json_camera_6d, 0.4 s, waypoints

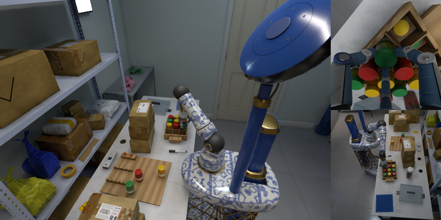R 150 125 1507, 2 83 56, -99 10 -10, 40, tips 0 -28 146, 24 13 146, -25 14 146. Base. Camera 1041, -3 -83 -56
{"arm": {"position": [0.150, 0.125, 1.507], "rotation": [0.140, 0.551, -0.823, -0.990, 0.095, -0.104], "gripper": 0.040, "thumb": [0.000, -0.028, 0.146], "index": [0.024, 0.013, 0.146], "middle": [-0.025, 0.014, 0.146]}, "base": [0.000, 0.000, 0.000]}

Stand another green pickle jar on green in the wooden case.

{"arm": {"position": [0.150, 0.116, 1.502], "rotation": [0.140, 0.550, -0.824, -0.990, 0.095, -0.104], "gripper": 0.053, "thumb": [0.000, -0.037, 0.146], "index": [0.032, 0.018, 0.146], "middle": [-0.031, 0.018, 0.146]}, "base": [0.000, 0.000, 0.000]}
